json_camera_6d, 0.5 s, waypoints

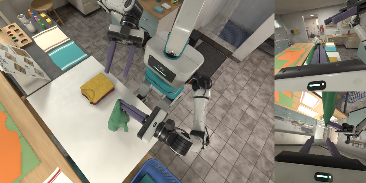R -76 -71 490, -24 96 -14, 97 23 -4, 57. L -60 53 544, -82 -49 30, 58 -74 35, 2. Base. Camera 980, 7 -44 -90
{"right": {"position": [-0.076, -0.071, 0.490], "rotation": [0.007, 0.148, 0.989, 0.971, 0.233, -0.042], "gripper": 0.057}, "left": {"position": [-0.060, 0.053, 0.544], "rotation": [-0.044, -0.458, -0.888, 0.575, -0.738, 0.352], "gripper": 0.002}, "base": [0.000, 0.000, 0.000]}

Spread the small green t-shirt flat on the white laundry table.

{"right": {"position": [-0.083, -0.080, 0.509], "rotation": [0.032, 0.157, 0.987, 0.950, 0.303, -0.078], "gripper": 0.057}, "left": {"position": [-0.059, 0.068, 0.539], "rotation": [-0.187, -0.411, -0.893, 0.276, -0.894, 0.353], "gripper": 0.003}, "base": [0.000, 0.000, 0.000]}
